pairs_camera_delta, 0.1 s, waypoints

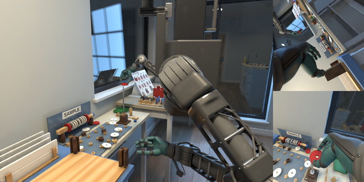R -93 -69 1416, -19 96 -22, -92 -9 39, 25, tips 15 19 124, 16 73 125, 6 45 63, -10 43 56. L 10 256 820, -100 4 -8, 8 22 -97, 45, tips 15 -17 124, 24 -77 126, 7 -77 125, -10 -40 66. Base. Camera 557, 0 -98 -22

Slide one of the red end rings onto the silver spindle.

R: position x=-7 y=+7 z=-13 rotation rx=-2.3 ry=-0.2 rz=+0.8 grip=-16 thumb thumb_x=+1 thumb_y=+6 thumb_z=-1 index index_x=+1 index_y=-6 index_z=-1 middle middle_x=+0 middle_y=+0 middle_z=+0 ring ring_x=+0 ring_y=-1 ring_z=+0 | L: position x=+0 y=+0 z=+0 rotation rx=+0.1 ry=-0.1 rz=+0.2 grip=+1 thumb thumb_x=+0 thumb_y=+0 thumb_z=+0 index index_x=+0 index_y=+0 index_z=+0 middle middle_x=+0 middle_y=+0 middle_z=+0 ring ring_x=+0 ring_y=+0 ring_z=+0 | base forward=+0 left=+0 turn_left=+0.0
